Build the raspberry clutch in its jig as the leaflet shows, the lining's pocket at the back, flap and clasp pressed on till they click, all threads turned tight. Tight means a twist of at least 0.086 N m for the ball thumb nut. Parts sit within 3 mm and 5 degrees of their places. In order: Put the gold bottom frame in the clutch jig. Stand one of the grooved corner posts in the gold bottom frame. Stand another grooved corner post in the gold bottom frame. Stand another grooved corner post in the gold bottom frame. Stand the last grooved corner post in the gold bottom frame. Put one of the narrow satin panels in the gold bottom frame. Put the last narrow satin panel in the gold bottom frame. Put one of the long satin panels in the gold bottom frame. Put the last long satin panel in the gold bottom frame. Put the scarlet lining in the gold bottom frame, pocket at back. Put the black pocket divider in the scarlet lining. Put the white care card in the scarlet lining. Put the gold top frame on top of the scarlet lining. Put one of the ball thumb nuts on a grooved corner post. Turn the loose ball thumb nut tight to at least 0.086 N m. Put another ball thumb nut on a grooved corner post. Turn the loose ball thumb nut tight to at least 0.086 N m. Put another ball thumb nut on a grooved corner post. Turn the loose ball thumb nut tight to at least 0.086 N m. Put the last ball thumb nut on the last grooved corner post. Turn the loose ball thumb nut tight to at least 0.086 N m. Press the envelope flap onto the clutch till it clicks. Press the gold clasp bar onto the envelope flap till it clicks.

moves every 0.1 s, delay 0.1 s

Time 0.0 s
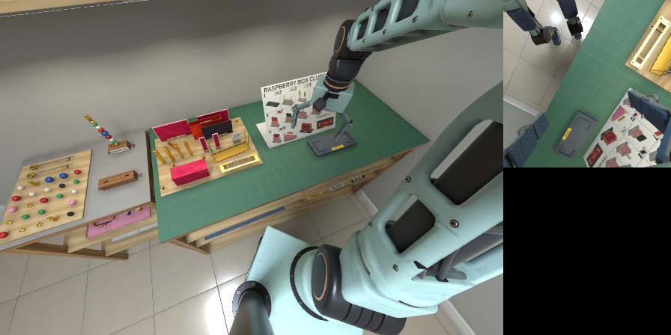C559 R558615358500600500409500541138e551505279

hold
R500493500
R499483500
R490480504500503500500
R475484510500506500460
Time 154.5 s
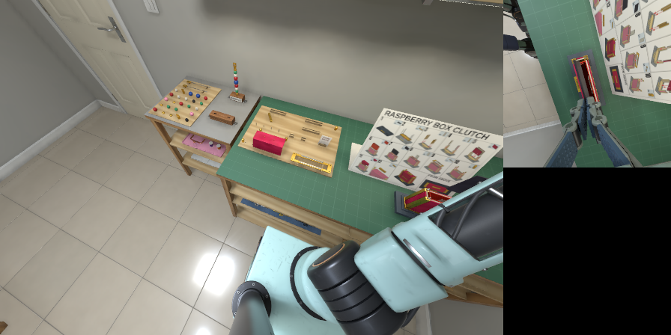C559 R690618306499600500540500592003e607534283

R499516500
hold
hold
hold
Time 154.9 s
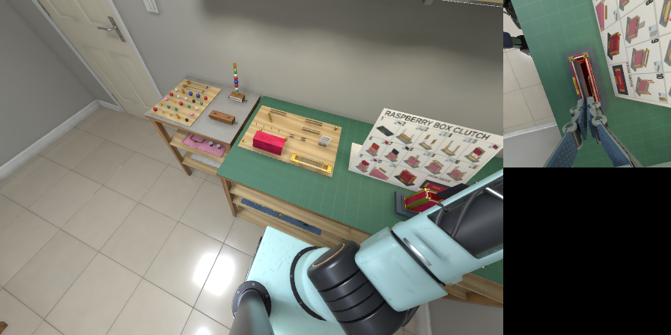C559 R690624306500600500540500592003e607535284

hold
R500502500
R501504500
R501505500
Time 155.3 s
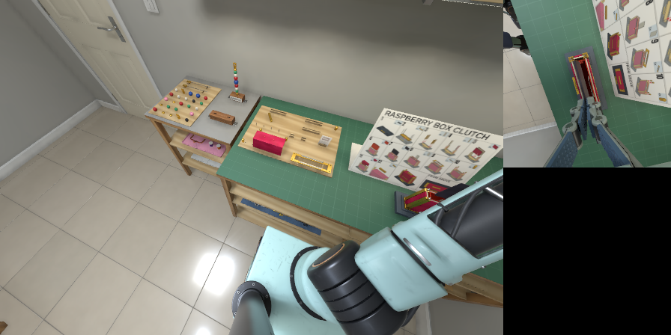C559 R690624306500600500540500592003e607535284

R501506500
R500506500
R500506500
R500505500
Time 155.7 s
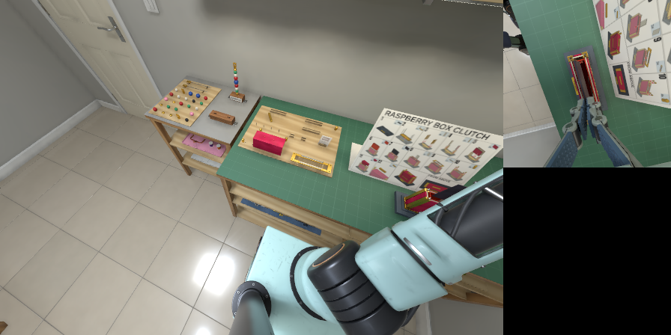C559 R691627306500600500540500592003e608536284

R500506500
R500506500
R500505500
hold
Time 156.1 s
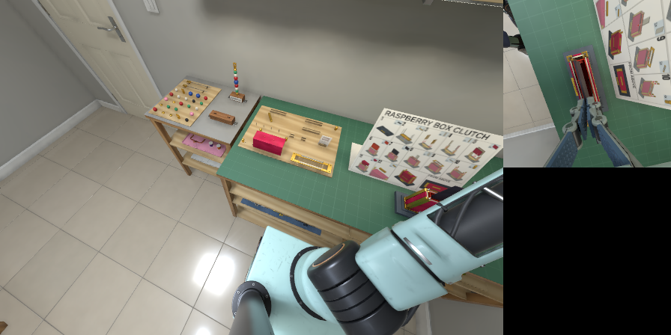C559 R691629306500600500540500592003e608537284

hold
R500501500
R500508500
R500517500
R500524500
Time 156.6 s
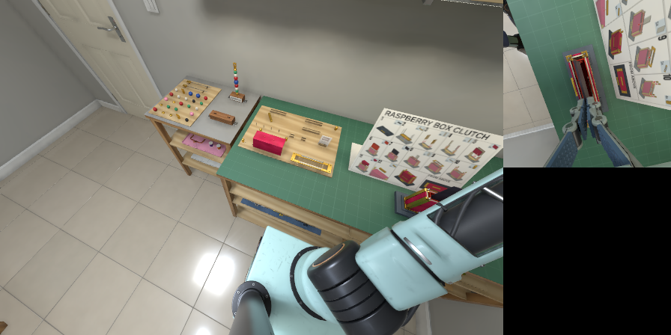C559 R691631306500600500540500592003e609537285

R500526500
R500527500
R500524500
R500518500
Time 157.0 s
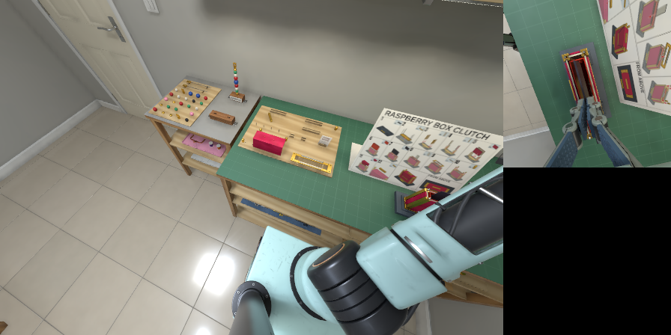C559 R691642306500600500540500592003e611541286

R501511500
hold
hold
hold
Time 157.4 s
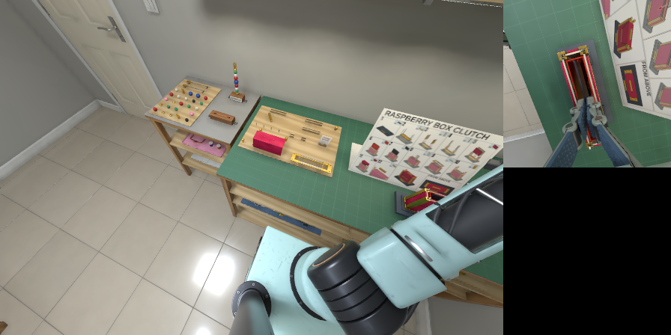C559 R691648306500600500540500592003e612543286

hold
R500500500500500500510
R500500500500500500507
hold
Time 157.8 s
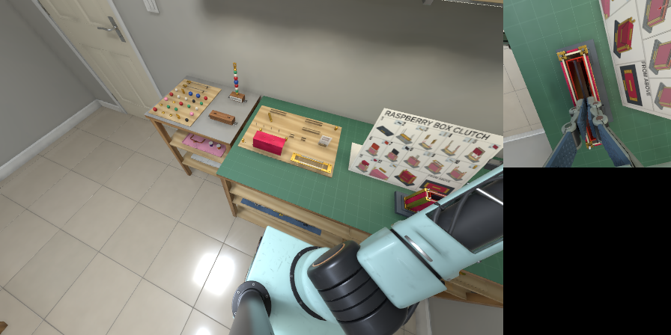C559 R691647306500600500540500592010e612543286

hold
R500499500
R499490500
R498479501
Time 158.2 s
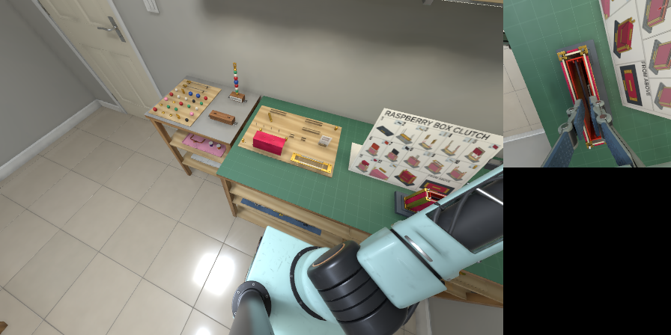C559 R691646306500600500540500592013e611542286

R491466508
R483459517
R471464529
R462475537500500500510
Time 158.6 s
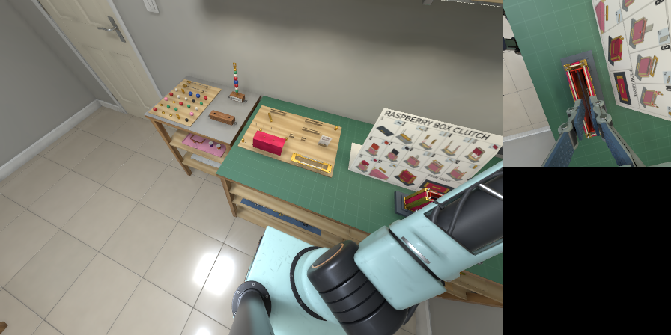C559 R686632311500600500540500592013e606536286

R458482542
R456483543
R456483543
R457483543
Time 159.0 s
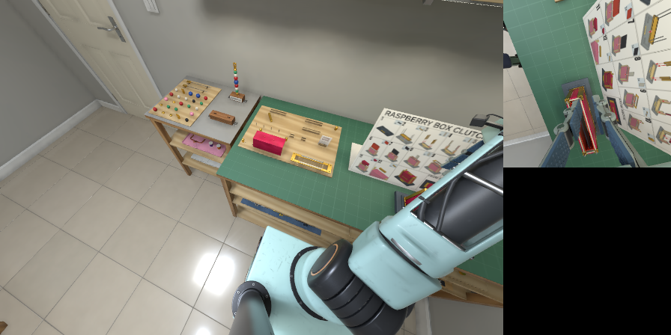C559 R667624329501600500540499592023e593527291

R458484542499500501500
R457484543
R457484543
R456484543
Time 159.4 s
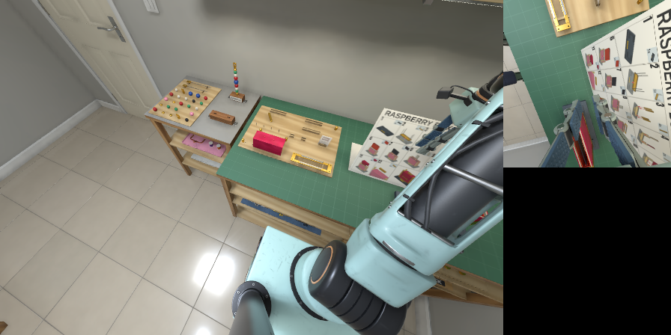C559 R648616348500600499540500592023e582523296

R457484542
R458484542
R457483543
R457484543502499500500
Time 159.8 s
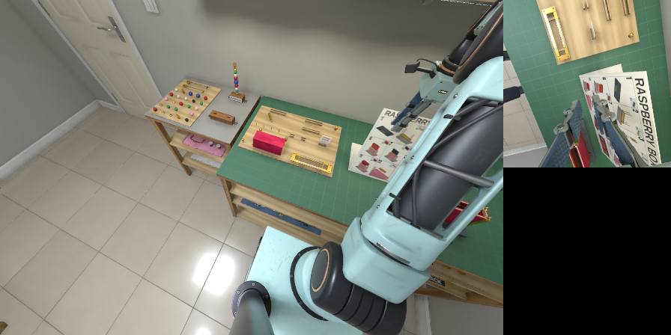C559 R627608369500600499540500592023e571522302

R457484544505499498500
R458485542508500497500
R458488542509500497500
R459496542509500497500
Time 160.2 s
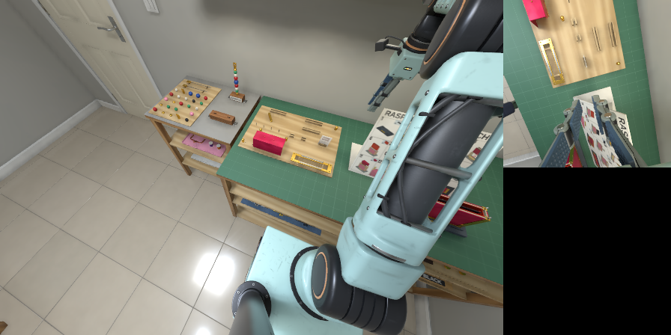C559 R611602385504600508539491592023e564522305

R468520533507500498500
R480544521504500500500
R491558510498500502500
R498562502492500504500
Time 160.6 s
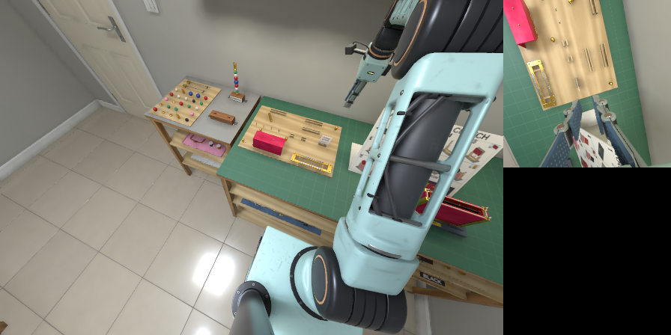C559 R598614398506599515539484591023e558523308

R501564500489500504500
R501564499490500504500
R500561499494499503500
R500554500
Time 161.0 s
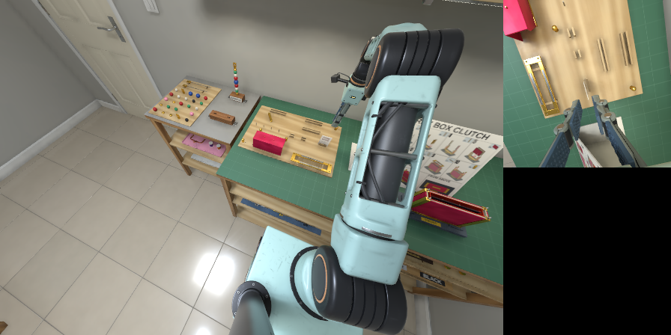C559 R598641397500600500539500592023e562539321

R500541500
R500526500
R500512500
hold
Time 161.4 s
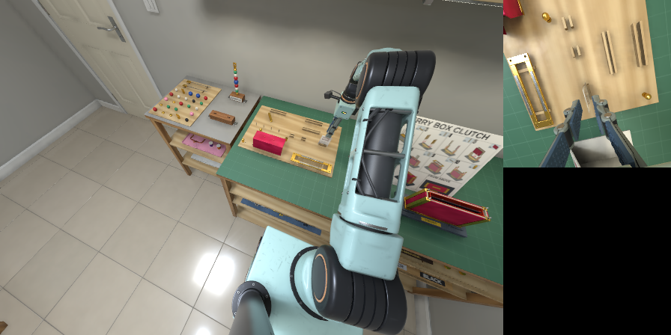C559 R598657398499600499539501592023e564548326

R500500500
hold
R500500500500500499506
hold
hold
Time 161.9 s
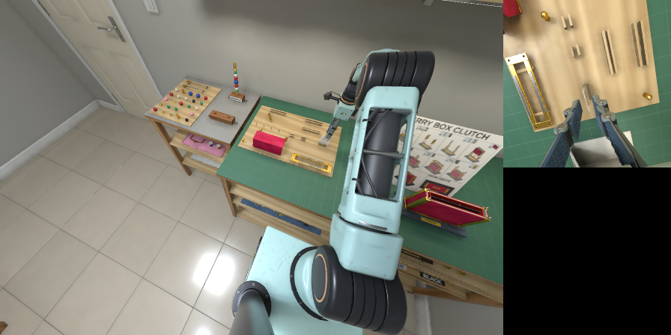C559 R598657398500600500539500592027e564548326

hold
hold
R500504500500500501500
R501509501
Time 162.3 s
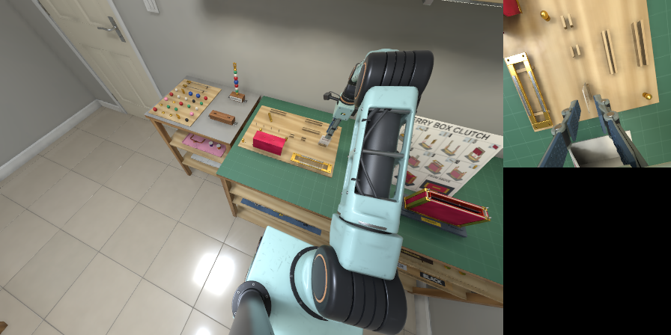C559 R598657398500600500539500592029e564548326

R501511501
R500509501
hold
R500502500
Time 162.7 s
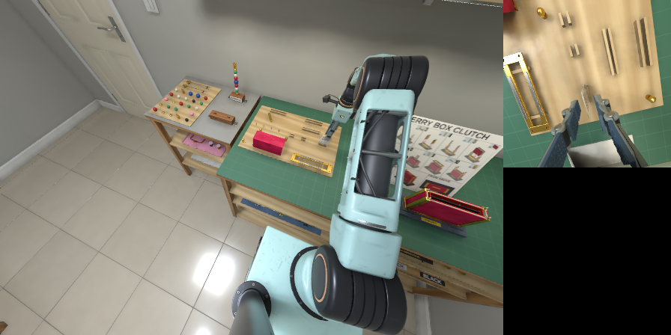C559 R598661398499600499539501592029e565550328

hold
R500500500500500500471
hold
hold
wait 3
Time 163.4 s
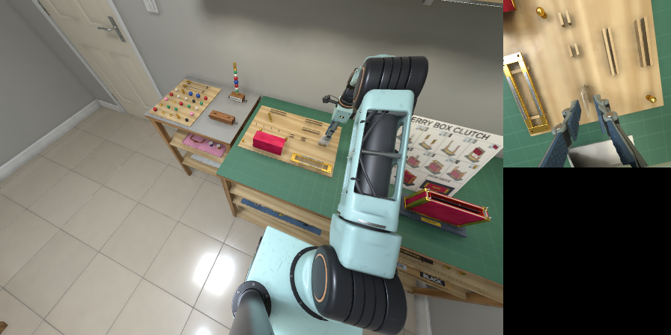C559 R598662398499600500539501592023e565551328

hold
hold
hold
hold
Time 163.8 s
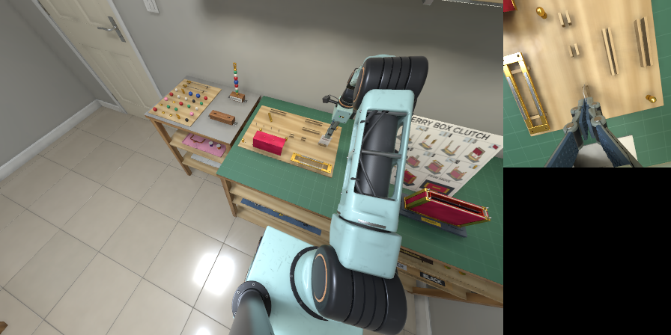C559 R598662398499600500539501592000e565551328

hold
hold
R500490500
R500477500
R500460499
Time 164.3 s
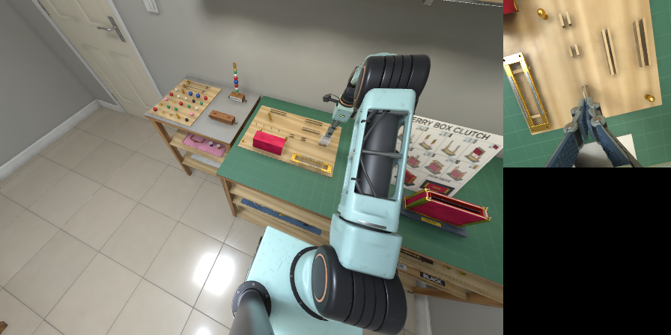C559 R598657398500600500539500592000e564548326

R500448499
R499440499
R499437500501500500500
R500437501509500497500
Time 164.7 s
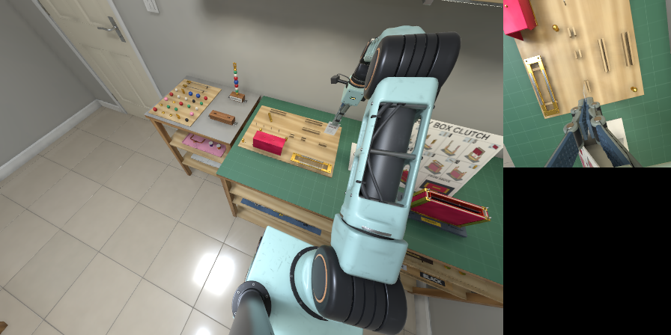C559 R598636398500600501539500592000e563540322

R501438500516501494500
R500437499513501495500
R501438499
R506441496499500500500
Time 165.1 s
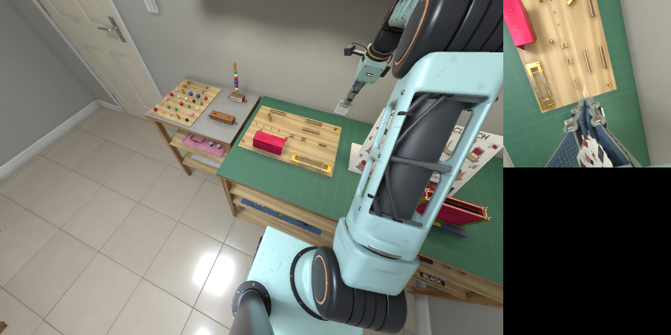C559 R598608398506598518539481590000e558523308

R513445489497500501500
R526467474494500501500
R539490463492500502500
R545508458491500504500
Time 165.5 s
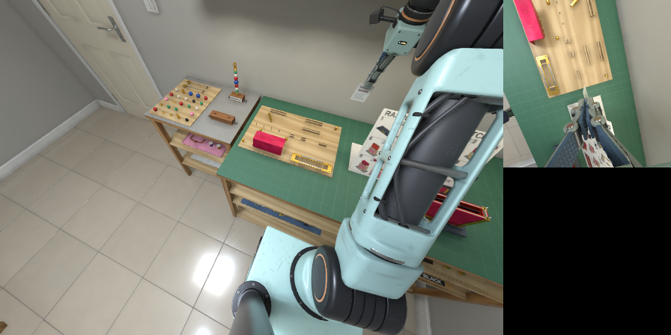C559 R609589388505599511539488591000e562520303

R546515457491500504500
R545518457492500503500
R545518457494500502500
R544516458
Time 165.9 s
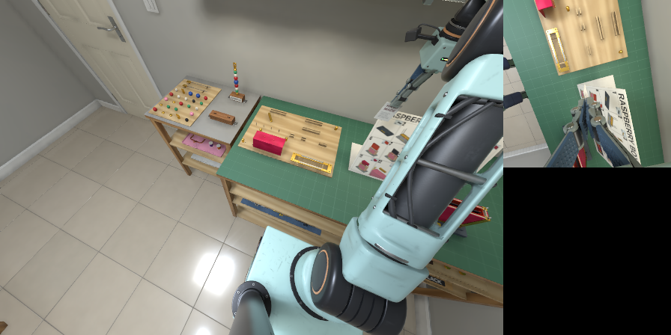C559 R626595372500600501539499592000e570522302

R544516457
R545516457
R545517457500500500500
R545517458
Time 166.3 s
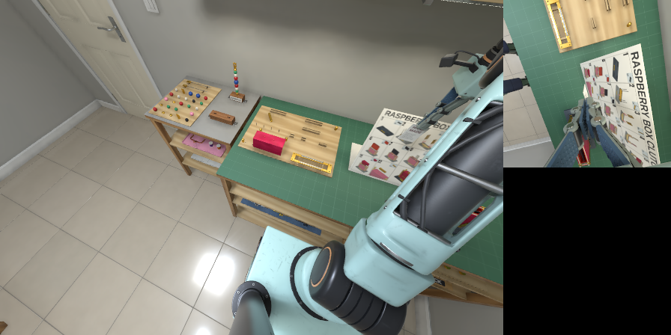C559 R645602353499600500539501592000e578521297

R544517459
R543516459
R543516459
R545516458
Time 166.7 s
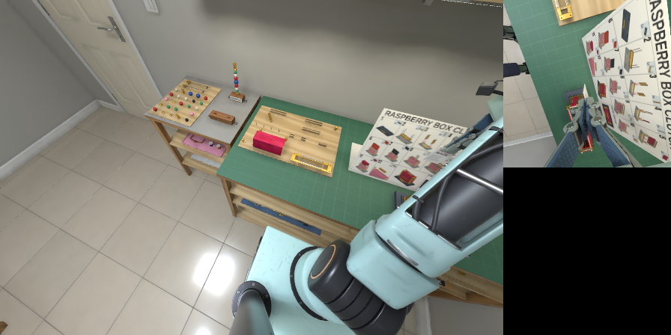C559 R664610335499600500539501592000e588524293

R545517458
R544517458
R543518460500501499500
R533523469
